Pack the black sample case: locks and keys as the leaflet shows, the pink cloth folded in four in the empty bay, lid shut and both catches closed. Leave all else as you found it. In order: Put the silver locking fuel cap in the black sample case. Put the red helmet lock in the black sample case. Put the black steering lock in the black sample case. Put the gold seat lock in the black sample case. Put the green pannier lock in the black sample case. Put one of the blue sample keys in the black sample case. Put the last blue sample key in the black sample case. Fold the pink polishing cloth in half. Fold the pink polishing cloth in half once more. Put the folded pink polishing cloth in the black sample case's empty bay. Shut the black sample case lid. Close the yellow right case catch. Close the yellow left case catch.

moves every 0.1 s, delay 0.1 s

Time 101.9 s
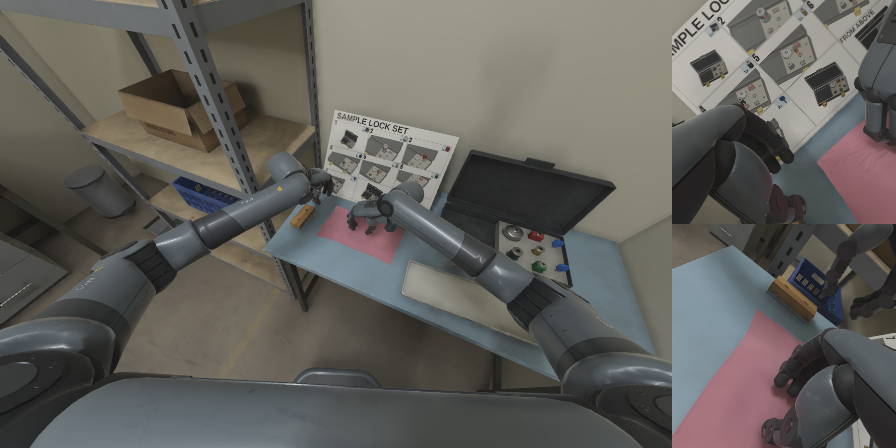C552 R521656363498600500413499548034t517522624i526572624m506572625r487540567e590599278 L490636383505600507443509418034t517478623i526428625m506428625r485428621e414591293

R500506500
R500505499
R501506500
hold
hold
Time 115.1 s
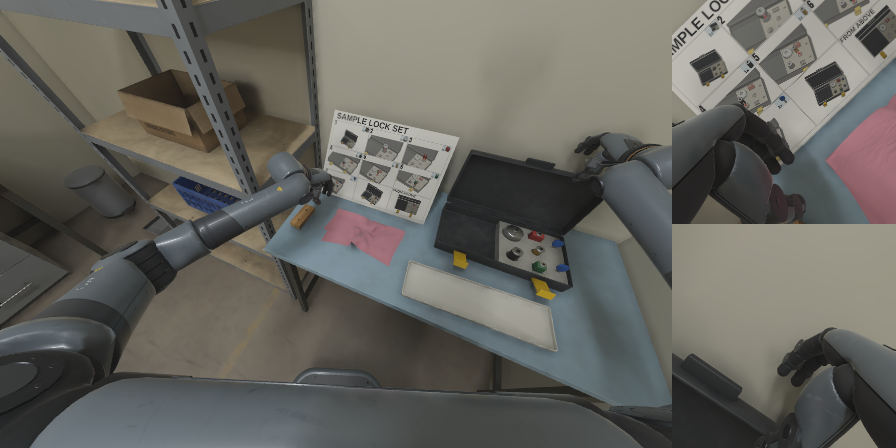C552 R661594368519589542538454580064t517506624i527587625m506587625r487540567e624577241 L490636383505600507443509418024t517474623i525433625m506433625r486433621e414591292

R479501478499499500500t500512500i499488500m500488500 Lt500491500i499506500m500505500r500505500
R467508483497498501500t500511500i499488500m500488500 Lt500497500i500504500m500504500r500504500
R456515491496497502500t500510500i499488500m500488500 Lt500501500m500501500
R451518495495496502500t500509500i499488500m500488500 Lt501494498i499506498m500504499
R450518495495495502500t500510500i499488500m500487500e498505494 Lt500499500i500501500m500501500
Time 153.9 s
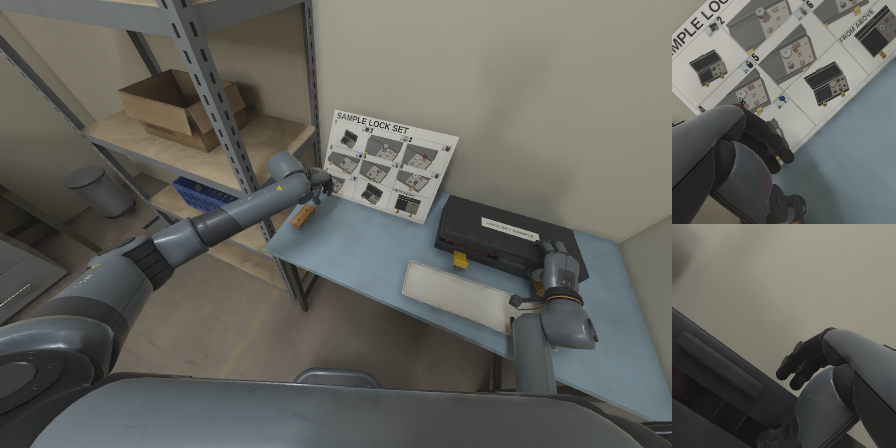C552 R641642325532566568529425560049t517517623i527583625m506583625r487540567e568620208 L490636383505600507443509418034t517478623i526428625m506428624r485428621e413589293

R493508485t500490501
R494507487t500485501
R497504490t500479501 L500499498
Rt500474501
R499504493t500471500i500498500
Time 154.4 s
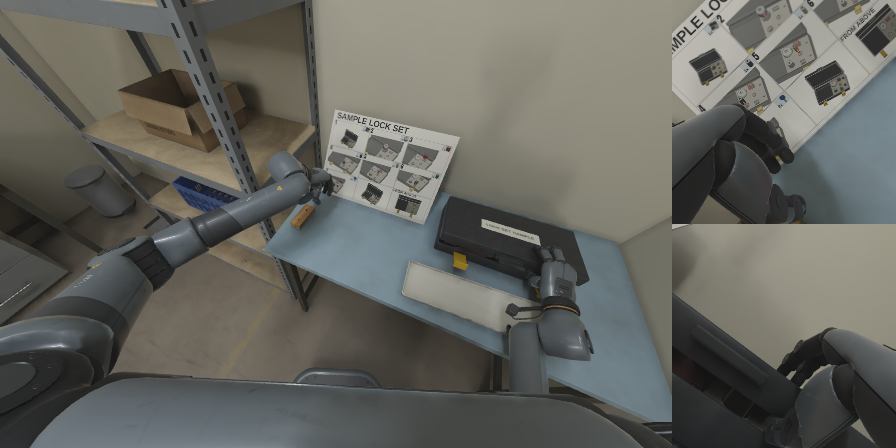C552 R640644322532565569528424559046t518524623i527586625m506586625r487540567e565620207 L490636383505600507443509418034t517478623i526428625m506428624r485428621e413589293

Rt499469499m500498500
R499505493t499469498i500497500m500497500
R496506487497500502500t499462496i500504500m500504500
R492506478495500503500t499455494i501509500m500509500
R490504468494501503500t499451492
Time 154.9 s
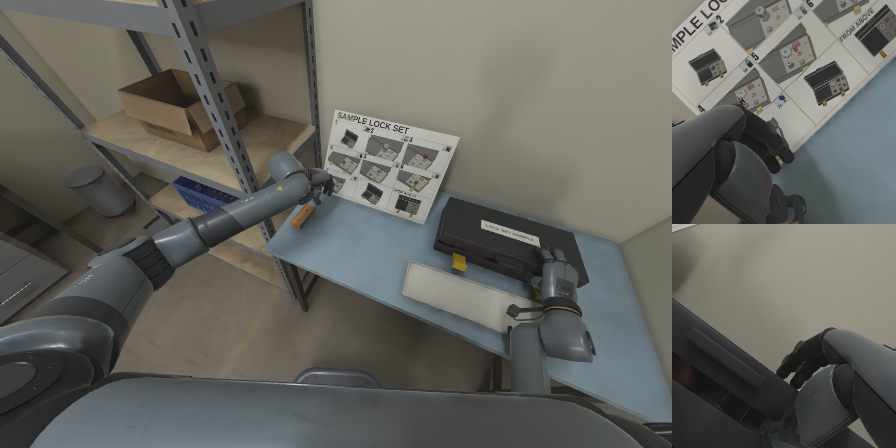C552 R639643321531566568528425560048t518522623i527586625m506586625r487540567e565619203 L490637383505600507443509418034t517478623i526428625m506428624r485428621e413589292

R490503459493501503500t499448490
R501506461
R515508469495500503500t497454488
R521510476t493457489r500500501 L502498499
R520511479t492459489
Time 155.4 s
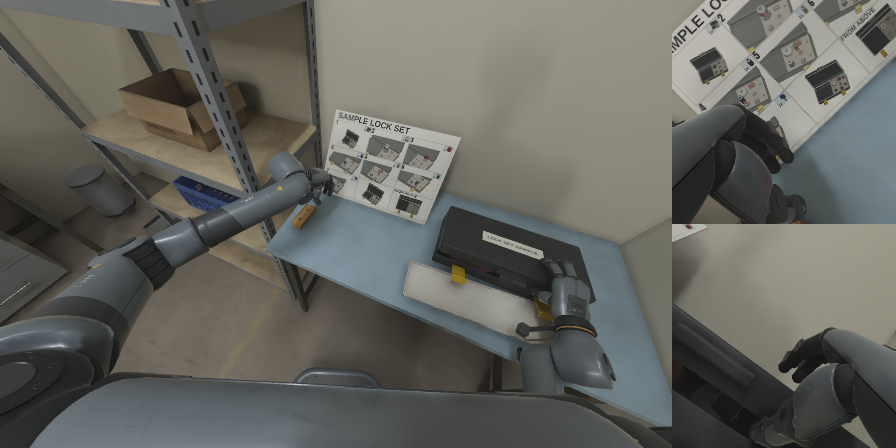C552 R640642309530569566530428562063t528513627i528593625m506593625r487540565e567614193 L491637383505600507443509418034t517478623i526428625m506428624r485428621e414589293

R515512481t489462489
R510511485t487463490r500500503 L503498498
Rt486464491
R505511490496500500500t484466492r500500502
Rt484468493
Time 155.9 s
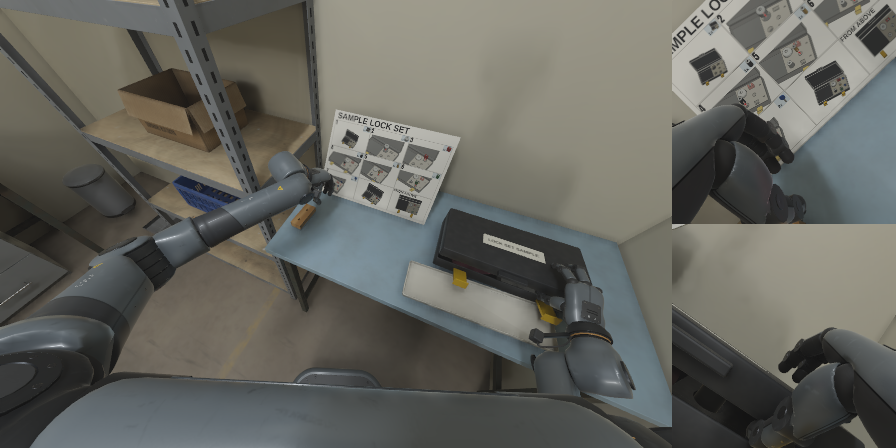C552 R643642307529570565531429562062t527514625i528593625m506593625r487540567e569613192 L491636383505600507443509418034t517478623i526428625m506428624r485428621e414589293

Rt484471493 L501498498
R505511493t483474494
Rt483476494 L501499499
R504510494 L501500500
L501500500
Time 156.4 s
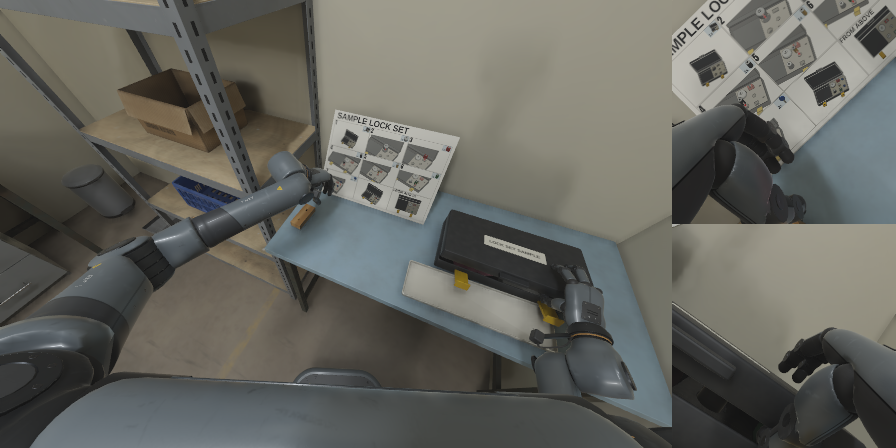C552 R643642307529571565531429563062t517515623i528593625m506593625r487540567e570612192 L490636383505600507443509418034t517478623i526428625m506428624r485428621e414589293

hold
Rt492476496
Rt493476496
Rt494476496
Rt496476497r500499500
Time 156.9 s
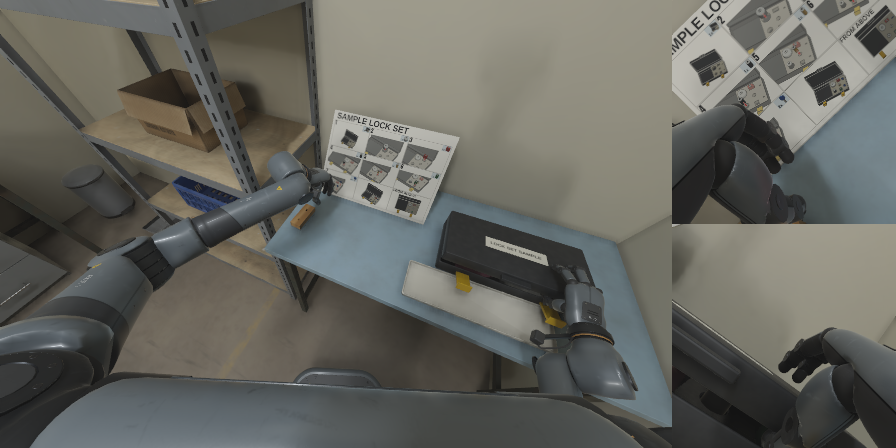C552 R643642306530571564531429564063t514513622i528593625m506593625r487540567e570612192 L490636384505600507443509418034t517478623i526428625m506428624r485428621e414589293

Rt497476497
Rt498476497
Rt499477497
Rt500477497
Rt501477497
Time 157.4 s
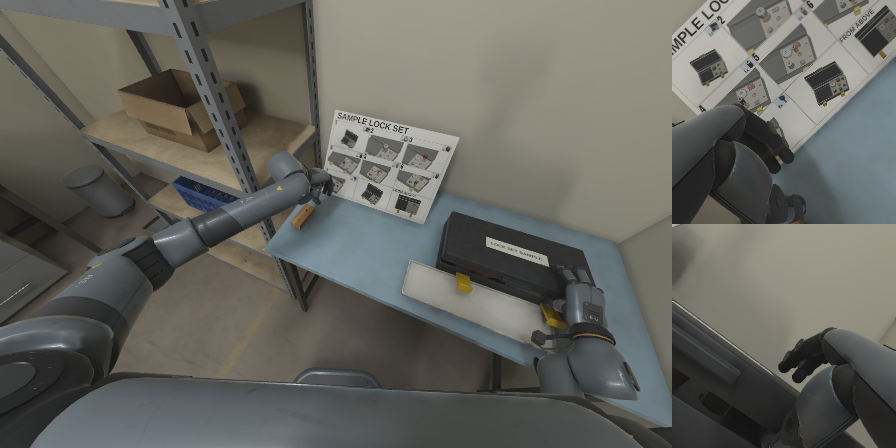C552 R643642306530571564530430564064t514512622i528593625m506593625r487540567e570612192 L490636384505600507443509418034t517478623i526428625m506428624r485428621e414589293

Rt501477497r500501501
Rt502477497
Rt502477498
Rt502476498
Rt502476498
Rt502477497
